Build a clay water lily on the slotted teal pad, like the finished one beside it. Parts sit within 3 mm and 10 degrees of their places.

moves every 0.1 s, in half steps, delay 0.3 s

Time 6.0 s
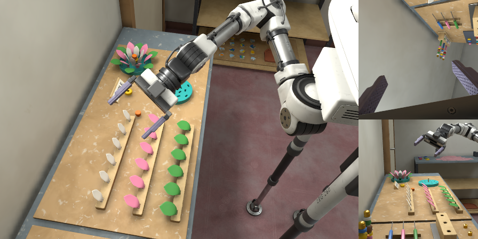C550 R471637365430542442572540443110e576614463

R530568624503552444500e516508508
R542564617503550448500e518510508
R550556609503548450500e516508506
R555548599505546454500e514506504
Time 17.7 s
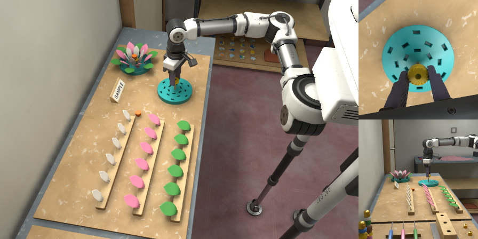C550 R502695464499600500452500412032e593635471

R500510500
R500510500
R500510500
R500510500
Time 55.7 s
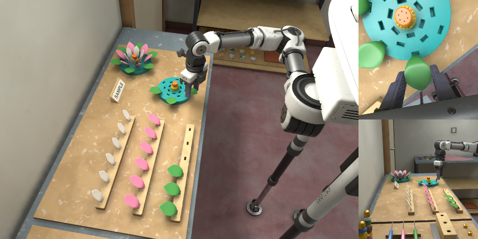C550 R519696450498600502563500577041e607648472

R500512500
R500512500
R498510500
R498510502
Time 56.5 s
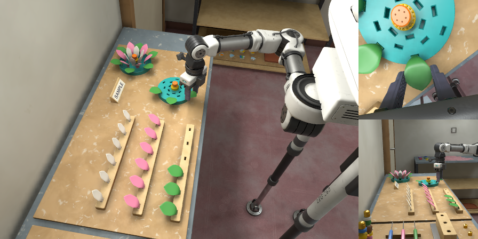C550 R519701450498600501563500577041e607651472

hold
R500500500500500500507
hold
hold
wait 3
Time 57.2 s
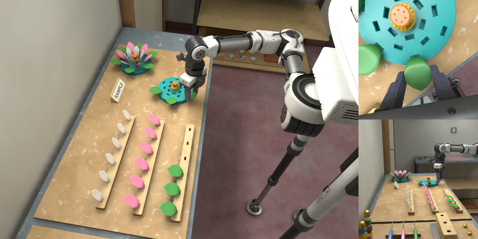C550 R519701450498600501563500577041e607651472

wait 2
R500490500
R500478500
R500468500
R498464496500504500500e496474500
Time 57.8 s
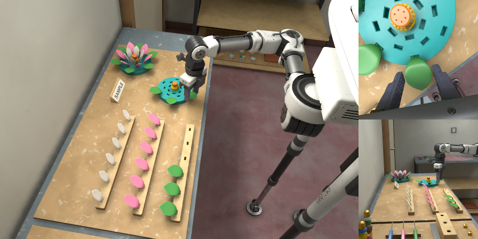C550 R519701450498600501563500577048e607651472

R494460468502526500500
R485458436502552500506e462450501
R481468406502576500500e450422497
R478482392502592500500e436418493
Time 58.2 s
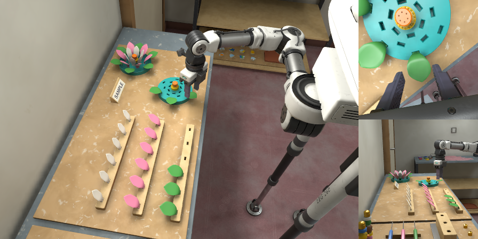C550 R519695449498600501565500576048e607648472

R478494386502602500500e422436489
R478500390502608500500e410456485
R479502396502608500500e410472485
R481500400502606500500e410470479
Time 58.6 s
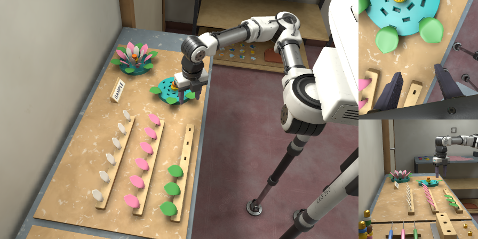C550 R515689430499600503595500530054e597635471

R481498400502606500500e410458469
R481498398502608500500e407452459
R481500396502606500500e407454451
R478500394502606500500e407466449
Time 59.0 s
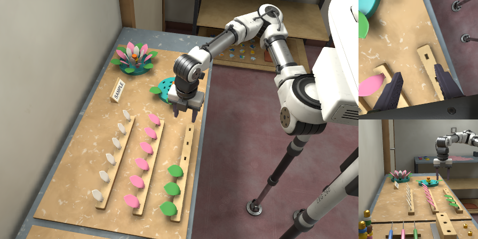C550 R511689408502600504590500457054e579627468

R476502388502604500500e397508455
R476506380500600500500e387546456
R478520390500582500500e399544453
R483534410500558500500
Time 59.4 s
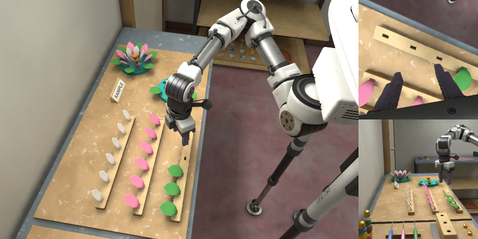C550 R507689387504600503537501407054e560617458

R489536444500534500500
R494528476
R498516496
R500506502
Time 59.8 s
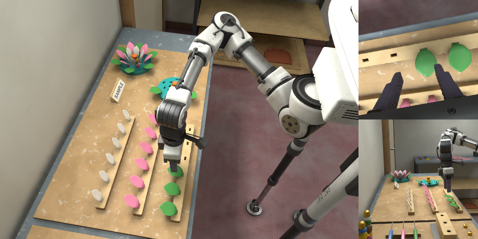C550 R503694366506600500487501401054e539624448

hold
hold
R502510498
R504520496
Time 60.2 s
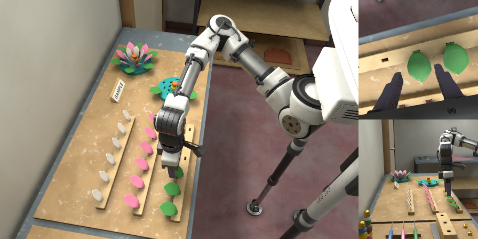C550 R503697364506600499483500401054e536626446

R504524496
R502520498
R500514500
R500510500
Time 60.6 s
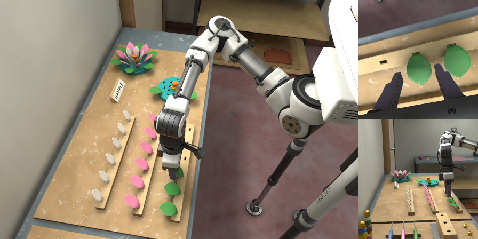C550 R503699364506600499483500401054e536627446

hold
hold
R500500500500500500485
hold
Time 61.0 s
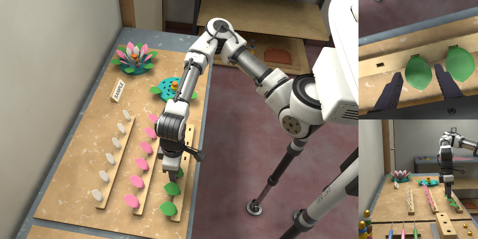C550 R503702364506600499484500401054e535628446

hold
hold
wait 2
R500500500500500500496
hold
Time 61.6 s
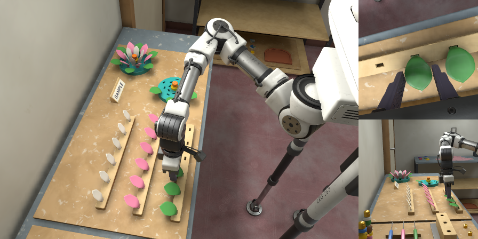C550 R503702364506600499484500401041e535628446

hold
R500492500
R500482500e506486502
R498466500e508478500
R498454500e510474500
R498442500e510476500
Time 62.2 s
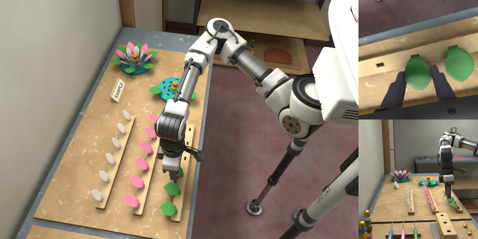C550 R503701364506600499484500401041e535628446

R500440500e512474500
R500460500e508482500
Re502494500
R500498500
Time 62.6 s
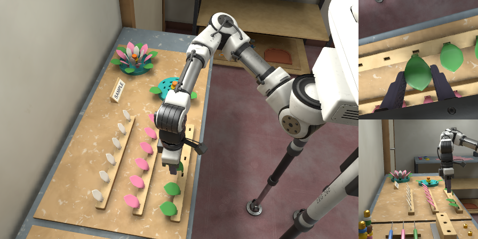C550 R503691364506600499484500401041e537624446

hold
R502498504
R504486520500512500500e518502518
R509474542500526500500e537516537
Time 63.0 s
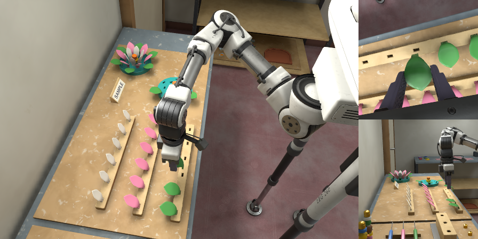C550 R503688364506600499484500401041e538621446

R515474578500548500500e569516557
R522482608500566500500e603504569
R524490626502582500500e627488568
R526496630502592502500e637484556
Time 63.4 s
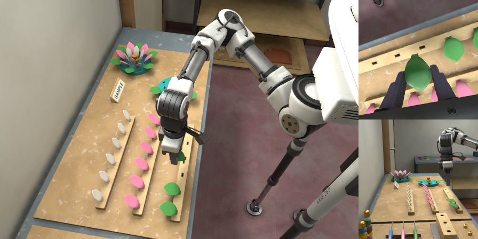C550 R504684370505600498472500404041e541622449

R526502630502600500500e637484542
R526502632502604500500e632494532
R526500632502608500500e620518526
R526500632504610500500e612516516
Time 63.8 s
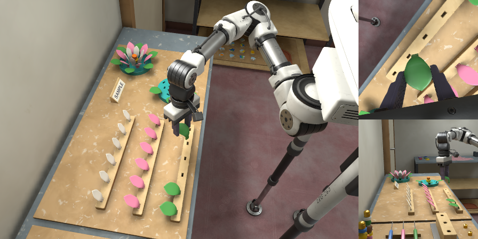C550 R509683395503600496422499437041e565622463

R526500634504610498500e604496503
R526500634504608498500e594482493
R526500634502602500500e582482487
R526502632502598500500
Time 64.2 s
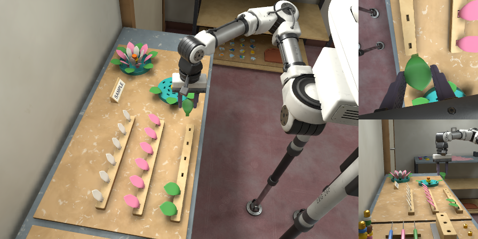C550 R514683423499600496400500509041e591624468

R526504632502590498500
R524508628502580498500
R522522610502560498500e526502496
R515538584502540500500e514508500
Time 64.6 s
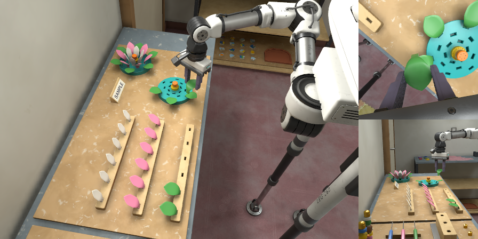C550 R520683450497600497431500573041e609621466

R507550546502518500500
R498554514502506500500
R496542498
R496526498
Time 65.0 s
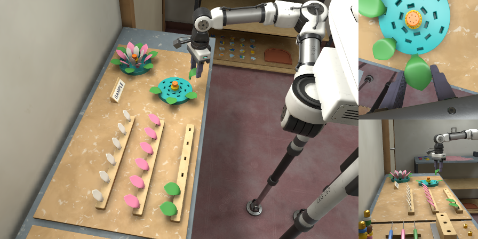C550 R523688471497600498464501593041e614621466

R500512498
hold
R500500500
hold
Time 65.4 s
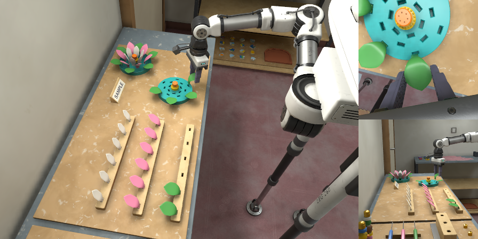C550 R523696471498600499465500594041e614625467

hold
R500504500
R500506500
R500510500
R500510500
R500512500
